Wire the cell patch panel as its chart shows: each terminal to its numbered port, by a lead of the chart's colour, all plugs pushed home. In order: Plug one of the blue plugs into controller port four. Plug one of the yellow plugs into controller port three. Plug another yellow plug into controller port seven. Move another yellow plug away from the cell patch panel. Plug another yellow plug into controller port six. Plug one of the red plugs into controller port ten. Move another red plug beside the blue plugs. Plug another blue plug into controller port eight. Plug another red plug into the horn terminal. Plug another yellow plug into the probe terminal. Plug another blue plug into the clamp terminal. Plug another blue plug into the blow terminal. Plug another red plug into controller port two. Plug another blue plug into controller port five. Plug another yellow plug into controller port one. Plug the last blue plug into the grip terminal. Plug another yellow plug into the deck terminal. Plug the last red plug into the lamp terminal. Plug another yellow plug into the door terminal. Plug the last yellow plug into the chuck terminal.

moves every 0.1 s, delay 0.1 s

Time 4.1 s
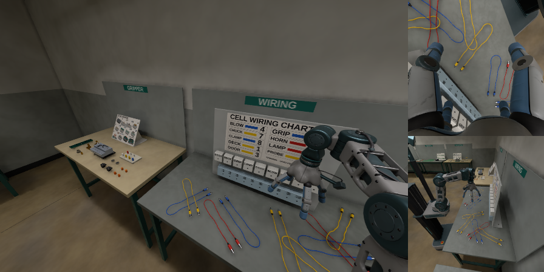C526 R591613348500600500404500528160t500407658i593500658m500593658r407500658e587557280 E516527

B526502581
B525502579
B524502576
B523502572
B522502569
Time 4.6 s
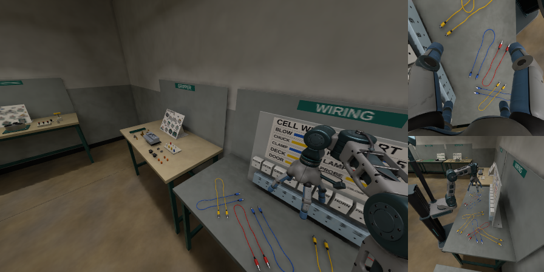C526 R591613348500600500404500528160t500407658i593500658m500593658r407500658e587557280 E516527

B521502564
B519502558
B517502552
B515501547
B513501540
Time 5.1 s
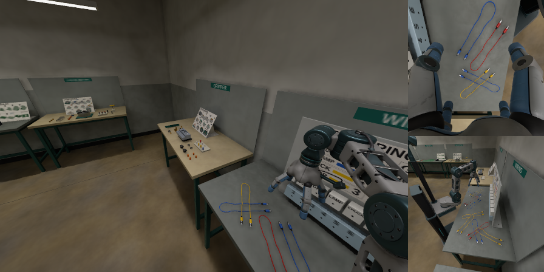C526 R591613348500600500404500528160t500407658i593500658m500593658r407500658e587557281 E516527

B511501533
R501500499 B509501526
B506501519
B503501512
R500499499 B501501506
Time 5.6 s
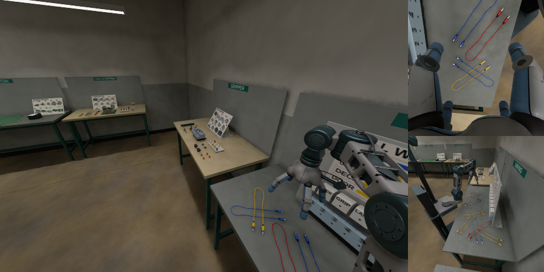C526 R592613348500600500404500528160t500407658i593500658m500593658r407500658e587557282 E516527

B501501510
B502501521
B503501535
R499500501 B505501546
B506501555
